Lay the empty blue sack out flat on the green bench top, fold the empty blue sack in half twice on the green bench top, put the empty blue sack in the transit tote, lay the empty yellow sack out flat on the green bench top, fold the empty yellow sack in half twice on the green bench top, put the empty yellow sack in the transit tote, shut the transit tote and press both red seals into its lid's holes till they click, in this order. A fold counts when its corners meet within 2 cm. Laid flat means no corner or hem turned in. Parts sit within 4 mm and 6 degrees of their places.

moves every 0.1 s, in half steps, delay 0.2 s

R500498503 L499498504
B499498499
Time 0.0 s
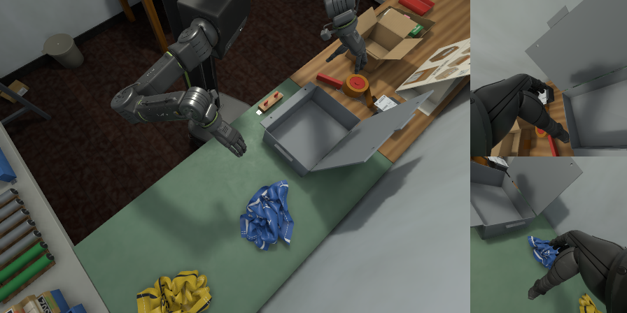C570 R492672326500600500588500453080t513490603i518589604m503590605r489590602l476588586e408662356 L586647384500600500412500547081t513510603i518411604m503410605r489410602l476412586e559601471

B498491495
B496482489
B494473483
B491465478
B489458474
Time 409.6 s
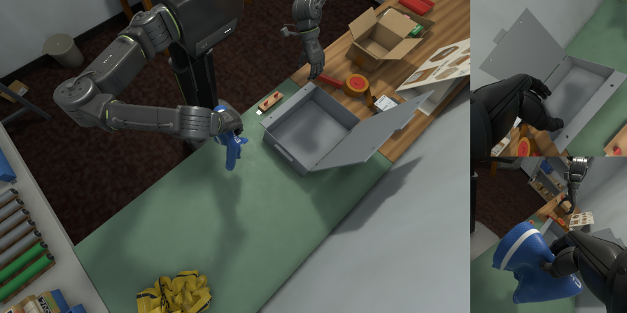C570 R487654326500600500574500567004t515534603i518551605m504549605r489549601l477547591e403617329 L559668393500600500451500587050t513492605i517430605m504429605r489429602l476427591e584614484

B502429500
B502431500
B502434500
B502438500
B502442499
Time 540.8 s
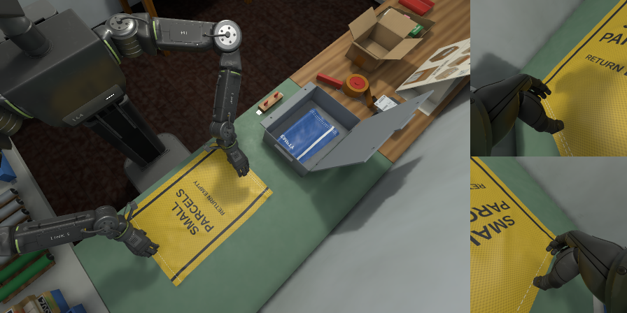C570 R418719246500600500572500431054t513506604i518572605m503573605r489573602l477575592e336639247 L497719315500600500441500581054t512494604i518427605m503428605r490427602l477425592e490637398

hold
hold
hold
hold
hold
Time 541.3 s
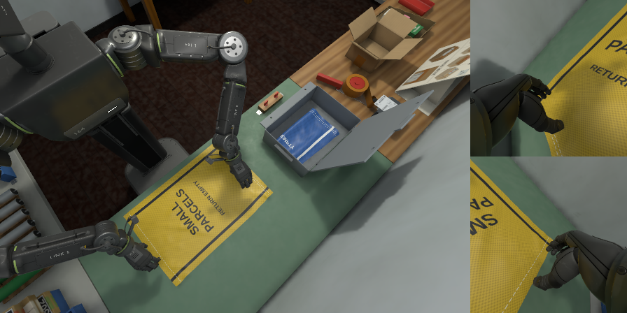C570 R419719237500600500572500430054t513506604i518572605m503573605r489573602l477575592e337639239 L499719306500600500441500581054t512494604i518427605m503428605r490427602l477425592e493637391

hold
hold
hold
hold
hold
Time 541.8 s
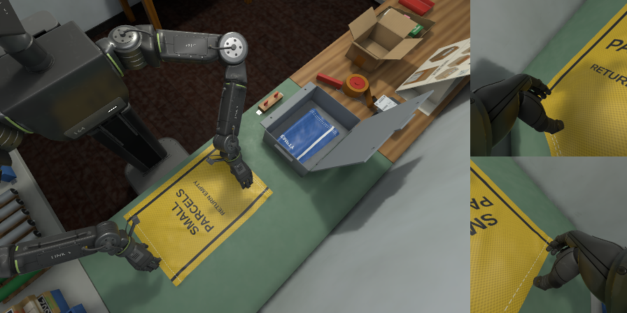C570 R420720237500600500572500430054t513506604i518572605m503573605r489573602l477575592e338639239 L500719306500600500441500581054t512494604i518427605m503428605r490427602l477425592e493637390

hold
R503500525500484500500t500505500i500496500m500495500r501495500l500496500 L491500483499514499500t500495500i500505500m500505500r500505500l500504500
R508500552500470500500 L484500468500530497500
R513502573500458500500t500502500i500499500m500500501l500496500 L478502454499542496500t500499500i500501500m500501500l500504500
R514504580500452500500t500509500i500495500m500499500r500498500 L476502450500548494500t500491500i500503500m500502500
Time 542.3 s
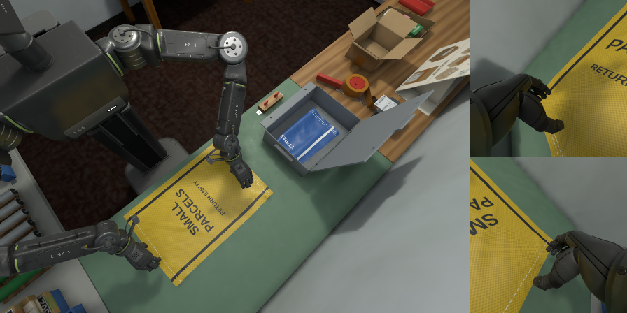C570 R420719238500600500573500431053t513506604i518571605m503572605r489573602l477574592e338639239 L499719306500600500442500582053t512493604i518428605m503428605r490428602l477426592e493637390

R516504582500450500500t500501500i500499500m500499500 L476502447499548496500t500499500i500501500m500501500
R516502585501450499500t500507499i500496500m500497499e527494501 L478502448499548496500t500493500i500504500m500502500
R516502585501450499500t500497500i500501500m500498500 L476502447499548496500t500502500i500501500
R516502585501452499500t500498500m500499500 L475502448499548496500
R516502585500452500500 L475504448499550496500i500499500e492472422
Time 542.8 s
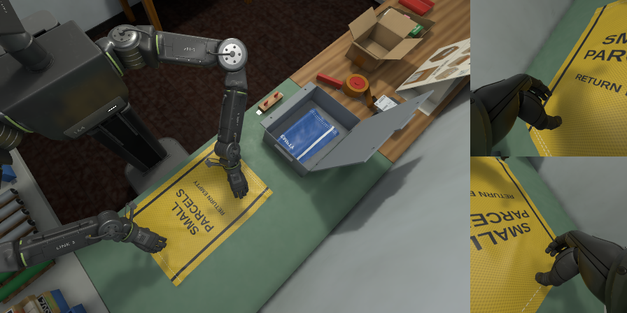C570 R423720253500600500590500457041t513513604i518567605m504568605r490568602l477570592e341639240 L495720296503600500470501595042t512487604i518433605m503432605r490432602l477430592e493636381

R514504583500452500500 L472504448500550497500e486464408
R516504582500452500500 L475502448499548496500
R514502580501452499500 L481500445498546493500
R514502580501452499500 L483498445497544492500
R516502582501450499500 L481500448498546493500
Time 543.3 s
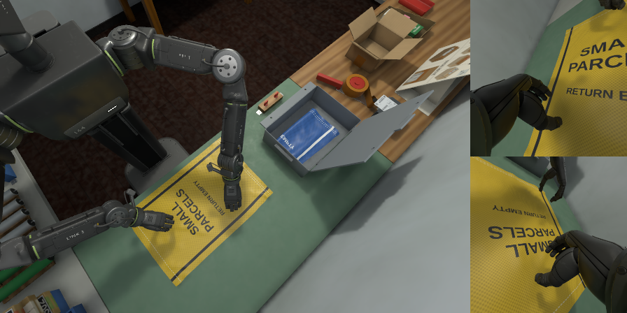C570 R427721269500600499599500489043t513512604i518567605m504568605r490568602l477570592e348638240 L490722285504600498504501600043t512488604i518433605m503433605r490432602l477430592e491629366

R516502585500450500500 L477502452499548496500
R516504585500450500500e575478520 L477502452499550499500
R514504583501452501500 L475502451497550497500
R516504582501452501500 L475502448499550496500
R516504582501452501500 L476502450499550496500
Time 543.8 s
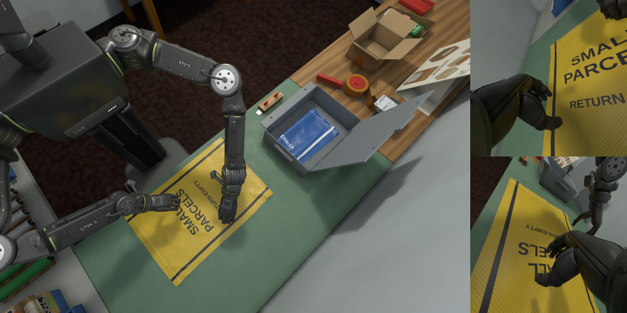C570 R431722285500600499597500522043t513512604i518567605m504568605r490568602l477570592e359636242 L487722274508600496534501594043t512488604i518433605m503433605r490432602l477430592e489640361

R514502583500450500500 L475502448499548496500
R514502583500450500500 L475504448499548496500
R513502579500452500500 L476504450499546496500
R510502559501464499500e562482540 L480502464499536496500
R505500535e532494522
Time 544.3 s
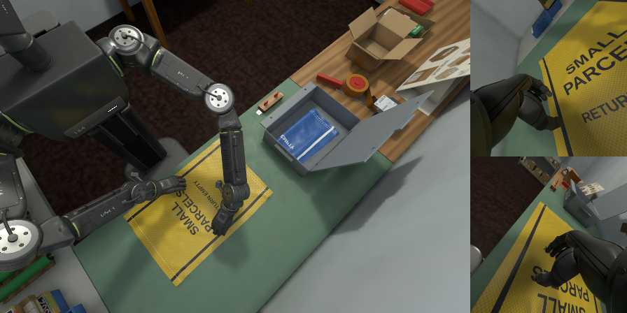C570 R434723301500600500584500554043t513512604i518567605m504568605r490568602l477570592e375630248 L482723264508599493564501577043t512488604i518433605m503433605r490432602l477430592e482650350

hold
R497498506500498500500
L499498501
R499500501
hold
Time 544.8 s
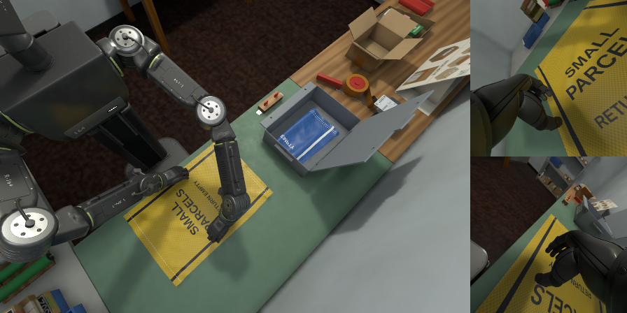C570 R436723309500600500575500566043t513512604i518567605m504568605r490568602l477570592e383628253 L480723259508599491575500566043t512488604i518433605m503433605r490432602l477430592e476653343

R499516499 L496514501
R494550494501498499500 L493548502496498499500e476528485
R491574492 L492574503e460544478
R490580493 L493578502496498499500e451548470
R493562496 L496560501
